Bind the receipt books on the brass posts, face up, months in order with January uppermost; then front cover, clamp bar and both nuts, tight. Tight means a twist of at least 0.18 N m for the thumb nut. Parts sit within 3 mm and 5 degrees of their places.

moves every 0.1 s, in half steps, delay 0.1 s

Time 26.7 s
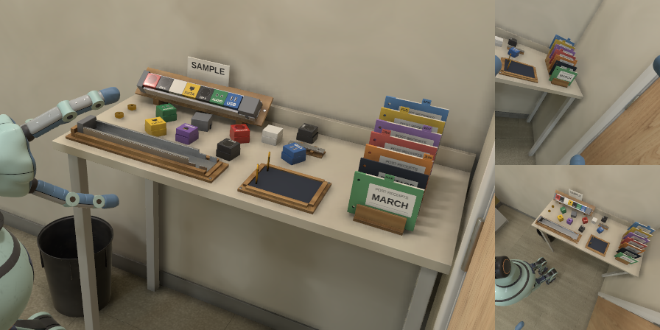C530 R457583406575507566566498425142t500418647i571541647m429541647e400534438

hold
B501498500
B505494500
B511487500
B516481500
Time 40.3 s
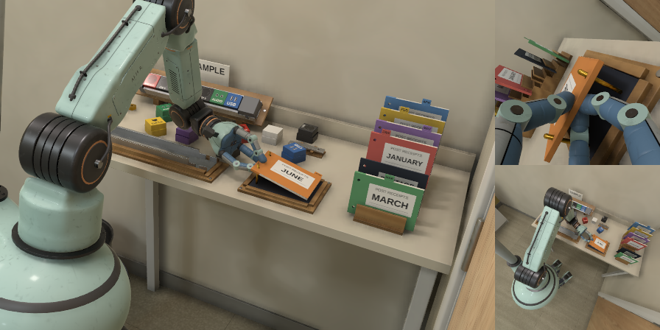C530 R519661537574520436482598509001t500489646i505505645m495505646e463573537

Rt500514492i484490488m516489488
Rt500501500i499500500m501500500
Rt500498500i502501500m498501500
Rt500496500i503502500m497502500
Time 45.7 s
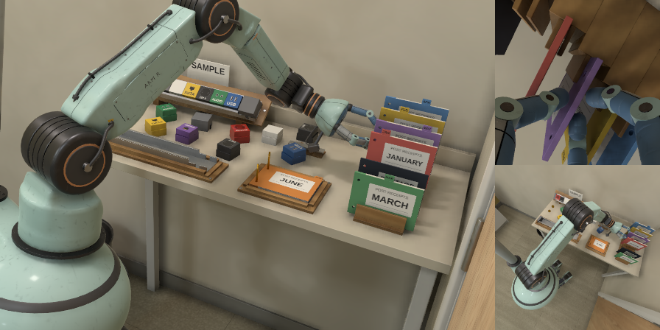C530 R586644542587530460542500591018t500483647i515508646m485509647e485570520

Rt500505500i496498500m504497500
Rt500500499i496498500m504497500
Rt500500499i496498500m505497500
Ri501500500m506496499
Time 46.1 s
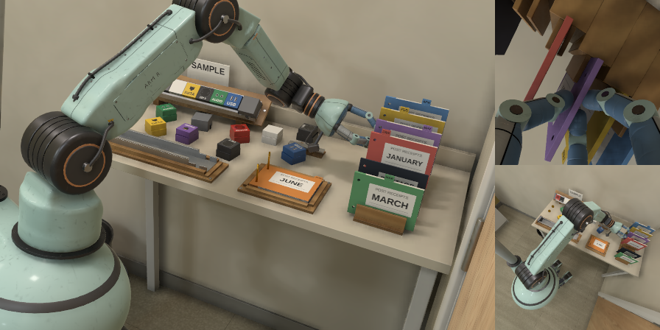C530 R586644542587530460542500591010t500487647i511507647m489506647e485570520

Rt500502499i499499499m502499499
Rt500513494i487492492m513492491
Rt500522487i475485481m523485480
Rt500527482i471482474m529481473
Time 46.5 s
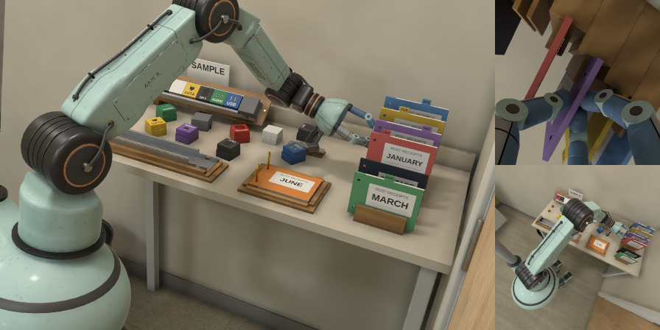C530 R586644542587530460542500591004t500487646i508505646m494505646e485570520

Rt500526483i473483476m527482474
Ri473483475m526482475
Rt500525484m528482474
hold
R498498501
R486492507
R467484514
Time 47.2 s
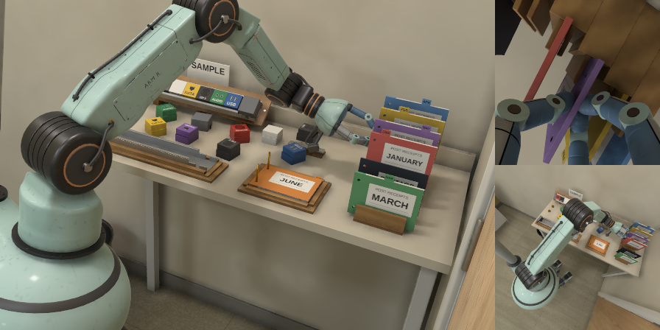C530 R586644542587531460542500591001t500489646i506504644m495504645e485570520

R440478528
R416476538
R403480543
R403484543499500503500
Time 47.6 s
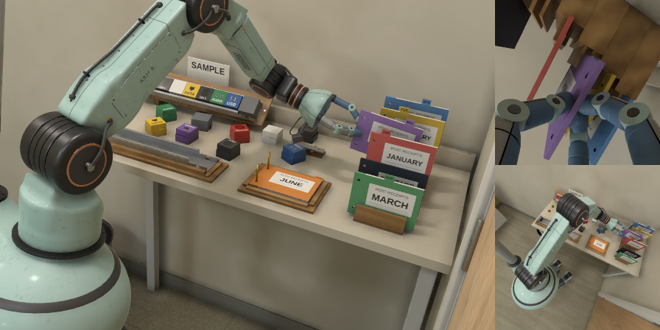C530 R574640547587531460541500591001t500489646i505504644m495504645e478565521

R413492531489500506500
R425500516479498512500
R433506496461496520500
R438510481446494528500i473483476
